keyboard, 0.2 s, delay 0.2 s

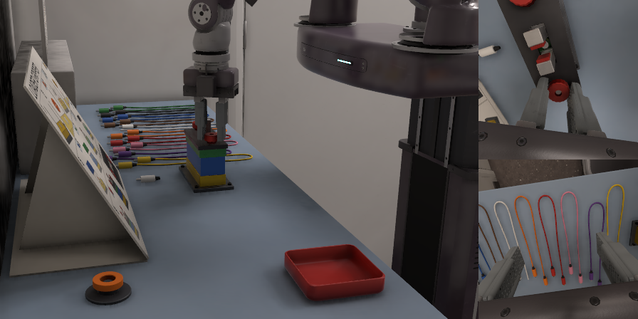R -55 205 1493, 0 100 0, 33 0 -94, 94. L -48 303 1150, 1 100 0, 98 -1 -20, 27. Base. Camera 1264, 0 29 96, 100 -1 0

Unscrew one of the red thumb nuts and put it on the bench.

L> q24 x4
